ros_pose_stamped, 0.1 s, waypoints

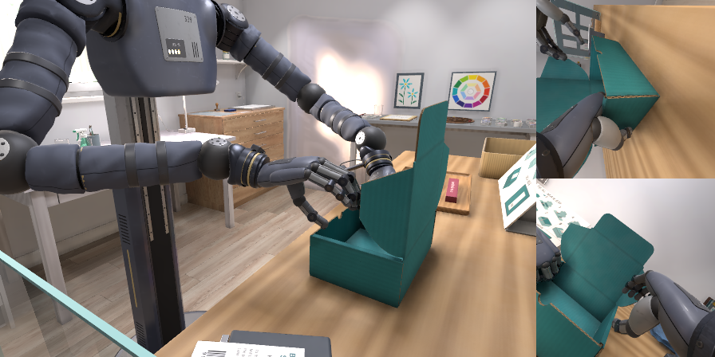R 567 -109 986, 65 15 -74, 72 17 67, 52, tips 15 13 124, 21 80 125, 4 80 126, -12 81 121, -28 83 110. L 623 116 874, 61 3 -80, -1 100 4, 3, tips 13 -39 122, 22 -57 124, 3 -58 124, -12 -59 121, -27 -59 110. Base. Camera 755 -585 1195, -54 79 -29, 83 56 -2
right_pose: {position: {x: 0.5670, y: -0.1093, z: 0.9856}, orientation: {x: 0.580, y: 0.731, z: 0.280, w: 0.225}}
right_gripper: {position: 0.0517}
right_thumb: {thumb_x: 0.0155, thumb_y: 0.0132, thumb_z: 0.1245}
right_index: {index_x: 0.0212, index_y: 0.0798, index_z: 0.1253}
right_middle: {middle_x: 0.0036, middle_y: 0.0801, middle_z: 0.1257}
right_ring: {ring_x: -0.0124, ring_y: 0.0806, ring_z: 0.1213}
right_little: {little_x: -0.0280, little_y: 0.0832, little_z: 0.1096}
left_pose: {position: {x: 0.6230, y: 0.1161, z: 0.8736}, orientation: {x: 0.001, y: 0.947, z: 0.018, w: 0.320}}
left_gripper: {position: 0.0034}
left_thumb: {thumb_x: 0.0131, thumb_y: -0.0395, thumb_z: 0.1221}
left_index: {index_x: 0.0225, index_y: -0.0573, index_z: 0.1236}
left_middle: {middle_x: 0.0033, middle_y: -0.0583, middle_z: 0.1237}
left_ring: {ring_x: -0.0122, ring_y: -0.0587, ring_z: 0.1206}
left_little: {little_x: -0.0273, little_y: -0.0588, little_z: 0.1095}
base: {forward: 0.0000, left: 0.0000, turn_left: 0.000}

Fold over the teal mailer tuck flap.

right_pose: {position: {x: 0.5609, y: -0.0852, z: 1.0394}, orientation: {x: 0.637, y: 0.691, z: 0.252, w: 0.232}}
right_gripper: {position: 0.0394}
right_thumb: {thumb_x: 0.0145, thumb_y: 0.0197, thumb_z: 0.1245}
right_index: {index_x: 0.0212, index_y: 0.0731, index_z: 0.1253}
right_middle: {middle_x: 0.0036, middle_y: 0.0722, middle_z: 0.1257}
right_ring: {ring_x: -0.0124, ring_y: 0.0742, ring_z: 0.1218}
right_little: {little_x: -0.0280, little_y: 0.0792, little_z: 0.1096}
left_pose: {position: {x: 0.6230, y: 0.1169, z: 0.8604}, orientation: {x: 0.002, y: 0.949, z: 0.025, w: 0.315}}
left_gripper: {position: 0.0000}
left_thumb: {thumb_x: 0.0206, thumb_y: -0.0719, thumb_z: 0.1045}
left_index: {index_x: 0.0204, index_y: -0.0419, index_z: 0.1169}
left_middle: {middle_x: 0.0050, middle_y: -0.0510, middle_z: 0.1210}
left_ring: {ring_x: -0.0119, ring_y: -0.0553, ring_z: 0.1197}
left_little: {little_x: -0.0272, little_y: -0.0579, little_z: 0.1094}
